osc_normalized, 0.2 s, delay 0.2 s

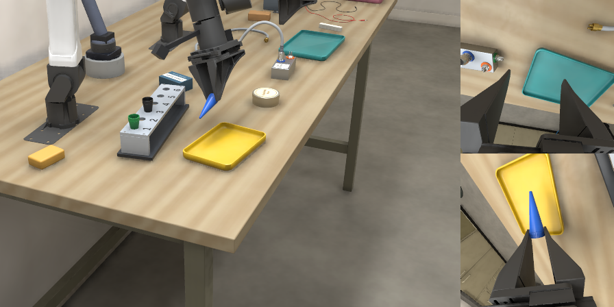R 390 -270 99, 34 -12 -93, -89 29 -36, 20. L 398 293 108, 3 -1 -100, -2 100 -1, 75. Camera 770 -1334 582, -27 84 -48, 95 31 2

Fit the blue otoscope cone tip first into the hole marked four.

[-0.126, 0.036, 0.070, 0.153, -0.245, -0.283, 0.53, 0.000, 0.000, 0.000, 0.000, 0.000, 0.000, -1.00]
